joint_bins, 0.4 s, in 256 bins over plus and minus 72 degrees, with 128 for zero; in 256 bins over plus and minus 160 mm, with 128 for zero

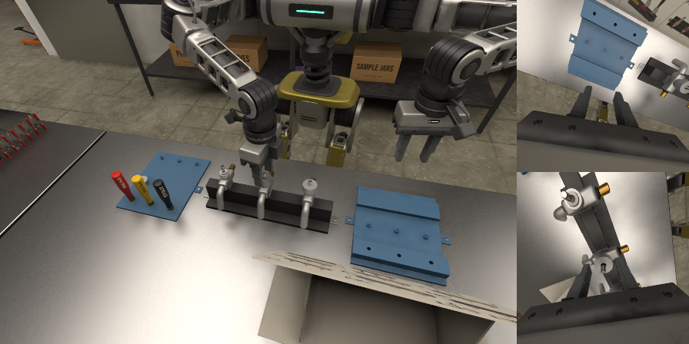R joints 99 5 -110 74 -76 74 -22, 483 12 992, 0 0 -100, -100 6 0, 44. L joints 104 72 -99 117 -85 92 -119, 378 313 1056, 0 0 -100, 29 -96 0, 40. Torso joints 479. Base. Camera 896 223 1498, -60 -33 -73, -40 91 -8

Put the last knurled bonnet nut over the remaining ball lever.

135 139 128 136 131 131 113 108 128 128 128 128 128 128 128 93 127 128 128 128
